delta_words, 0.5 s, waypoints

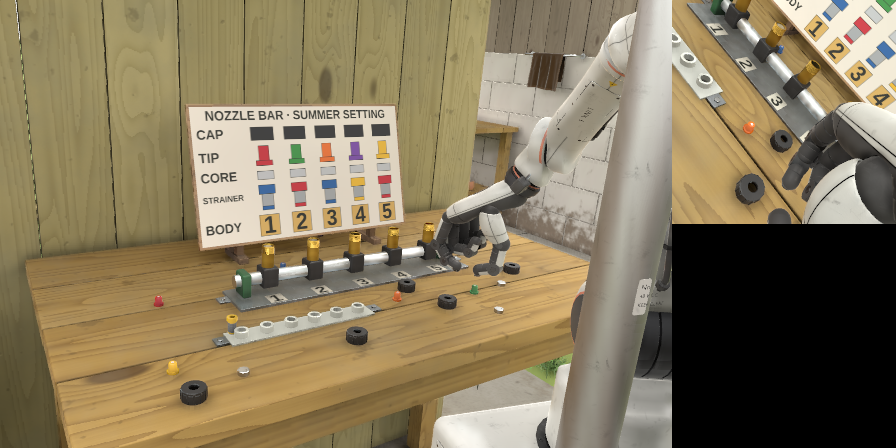R 274 399 1043, 4 100 -2, -78 5 62, 11, tips 24 44 155, 25 90 156, 9 61 105, -14 57 94, -30 56 85. Base. Camera 467, 1 29 96, 100 -5 0

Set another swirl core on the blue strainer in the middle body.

R right 66 down 20 near 16 tipnear 1 cw 2 tipright 1 close 1t500501500i500499500m500500500r500501499l500500499 B500500500
